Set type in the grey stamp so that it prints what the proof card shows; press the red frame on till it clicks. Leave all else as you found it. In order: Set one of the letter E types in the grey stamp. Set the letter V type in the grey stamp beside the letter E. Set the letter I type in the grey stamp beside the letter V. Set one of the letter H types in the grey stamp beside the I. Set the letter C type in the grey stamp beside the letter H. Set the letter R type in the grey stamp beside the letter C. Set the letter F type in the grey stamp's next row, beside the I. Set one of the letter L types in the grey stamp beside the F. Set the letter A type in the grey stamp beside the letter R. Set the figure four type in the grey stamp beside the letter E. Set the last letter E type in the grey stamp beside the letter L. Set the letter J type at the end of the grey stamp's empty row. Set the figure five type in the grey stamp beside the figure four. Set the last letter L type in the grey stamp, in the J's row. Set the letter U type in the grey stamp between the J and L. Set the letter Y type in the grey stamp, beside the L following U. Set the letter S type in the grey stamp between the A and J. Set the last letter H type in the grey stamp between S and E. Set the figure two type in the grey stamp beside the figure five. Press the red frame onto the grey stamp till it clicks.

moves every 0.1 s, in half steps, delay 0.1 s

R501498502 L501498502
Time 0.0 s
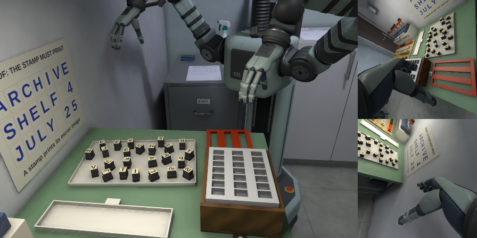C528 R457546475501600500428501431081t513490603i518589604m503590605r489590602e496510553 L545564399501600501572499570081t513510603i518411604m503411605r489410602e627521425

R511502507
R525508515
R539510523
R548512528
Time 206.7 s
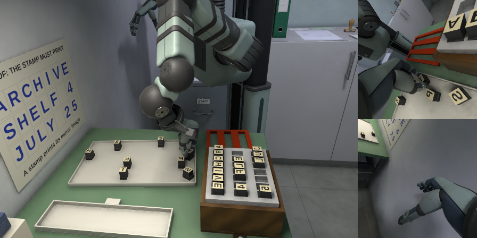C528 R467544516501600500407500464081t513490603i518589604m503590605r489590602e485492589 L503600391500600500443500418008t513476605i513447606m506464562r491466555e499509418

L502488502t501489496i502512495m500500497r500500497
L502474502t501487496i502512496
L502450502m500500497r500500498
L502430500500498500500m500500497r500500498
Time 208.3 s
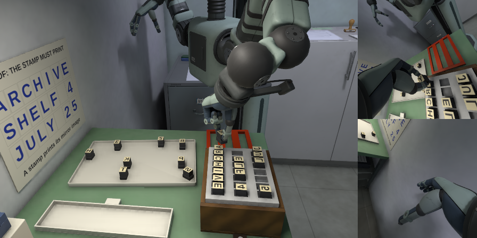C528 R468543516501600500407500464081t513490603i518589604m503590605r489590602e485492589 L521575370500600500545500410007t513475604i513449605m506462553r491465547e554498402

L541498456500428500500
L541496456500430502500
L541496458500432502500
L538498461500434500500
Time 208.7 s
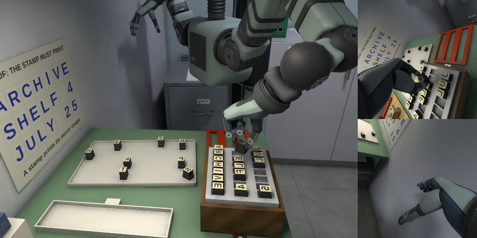C528 R467544515501600500407501464081t513490603i518589604m503590605r489590602e485493589 L529576361500600500580500440007t513475604i513449605m506462553r491464547e558500400

L531500468500448500500
L522502478500462500500
L512512488498478500500
L506520497
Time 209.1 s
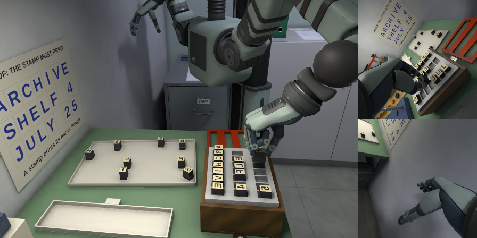C528 R468543516501600500407500464081t513490603i518589604m503590605r489590602e485493589 L537576352500600501598500482007t513475604i513449605m506462553r491464547e559499401

L502518502500498500500
L502514502
hold
hold
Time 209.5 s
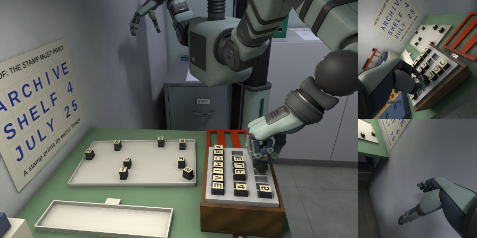C528 R467544515501600500407501464081t513490603i518589604m503590605r489590602e485492589 L537580351500600500599500487007t513475604i513449605m506462553r491464547e558500400

hold
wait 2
L498496502
hold
L501498504
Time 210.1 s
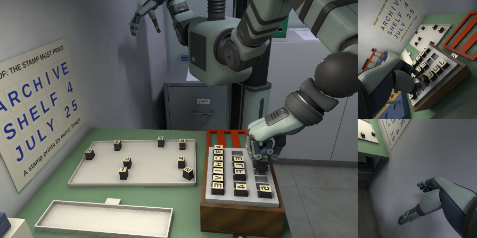C528 R468544516501600500407500464081t513490603i518589604m503590605r489590602e485493589 L537580351500600500599500487007t513475604i513449605m506462553r491464547e558500400

hold
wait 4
L500500500498498498500
L500502500
L498504502500498498500
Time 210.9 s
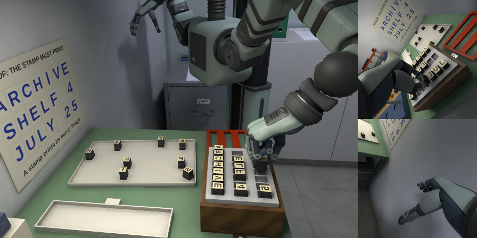C528 R468543515501600500407500464081t513490603i518589604m503590605r489590602e485492589 L537580351500600500599500487007t513475604i513449605m506462553r491464547e557500400

L500506502
L502508502
L502508502
L500506502
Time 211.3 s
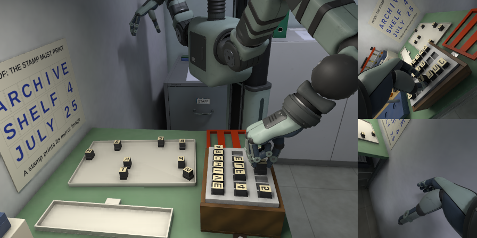C528 R467544516501600500407500464081t513490603i518589604m503590605r489590602e485492589 L537582351501600500599499488007t513475604i513449605m506462553r491464547e556500400

L500506502
hold
hold
hold
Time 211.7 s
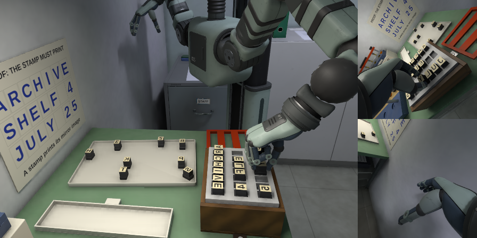C528 R468544516501600500407500464081t513490603i518589604m503590605r489590602e485492589 L537583351501600499599499488007t513475604i513449605m506462553r491464547e556501399

L500504502t503481493i503518493
L501506504t504473489i505525489
L501510504i504526488
L502514502t504473488i505526487r500499500
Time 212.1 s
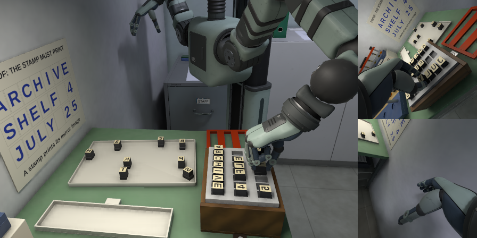C528 R468544516501600500407500464081t513490603i518589604m503590605r489590602e485492589 L537583351501600499599499488006t513474604i514449605m506462553r491464547e556501399

L502518502t504474489i505525488
L500518502t504475490i505524489
L502516502t503476490i504523490
L502518502t503477491i504521491
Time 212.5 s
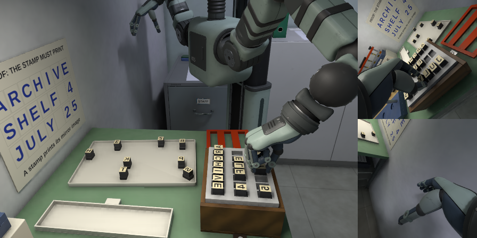C528 R468544516501600500407500464081t513490603i518589604m503590605r489590602e485492589 L537585351501600499599499488006t514474604i513450605m506462553r491464547e555502398

Lt501479492
hold
hold
L502510502500500500500t501489497i502511497
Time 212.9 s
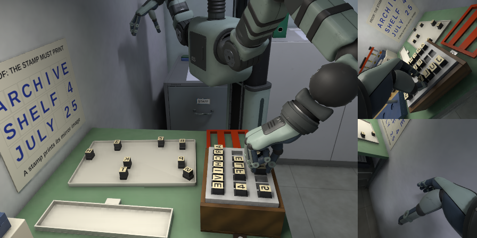C528 R468544516501600500407500464081t513490603i518589604m503590605r489590602e485492589 L537585351500600499599499488006t513475604i513450605m506462553r491464547e555502398

L500504502t500499500i500499500
L500500502t500501500
Li500499500
Li500499500
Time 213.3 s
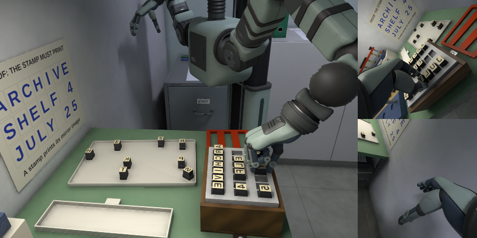C528 R468544516501600500407500464081t513490603i518589604m503590605r489590602e485493589 L537585351500600499599500488009t513477605i513449605m506462553r491464547e555501399

L500496502t500501500
L501488504t500504500i499494500
L501478504t500508500i500489500m500500503r500501504
L499466506500502500500i500491500m500500504
L492460510500506500500t500503500m500500505r500501504
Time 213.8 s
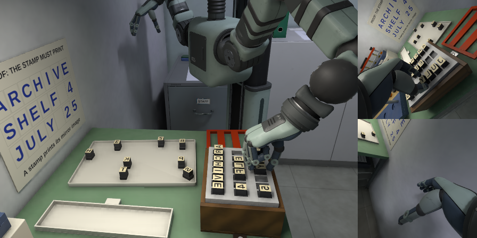C528 R467543515501600500407501464081t513490603i518589604m503590605r489590602e485492589 L537583351500600499599499488016t513481605i513443605m506462554r491464548e555500400

L475470517500512500500m499500505r500501504
L454486527500520500500m499500504r500501504
L434496538500532500500m500501504r500501503
L417498548500540500500
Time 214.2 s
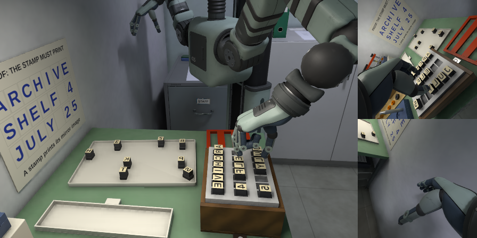C528 R468543516500600500407500464081t513490603i518589604m503590605r489590602e485492589 L531577354500600499598499479022t513484605i513438605m505463560r491466554e553498402

L408500555502544500500t499499500
L408500555502542500500
L421510547500538500500
L438520538500530500500e465506498
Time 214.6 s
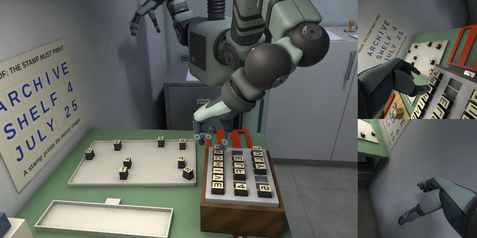C528 R467544516501600500407501464081t513490603i518589604m503590605r489590602e485492589 L512577365501600500587499450021t513484605i513437605m505464562r491466555e541497403

L460538526500520502500
L478550514500510502500
L491556508500504500500
L498554502
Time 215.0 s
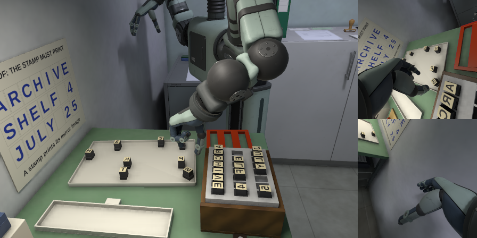C528 R468543516501600500407500464081t513490603i518589604m503590605r489590602e485492589 L502585370500600500578500437020t512483605i513437605m505464562r491466555e534500402

L500540502
L502522502
L502508502500500502500
hold
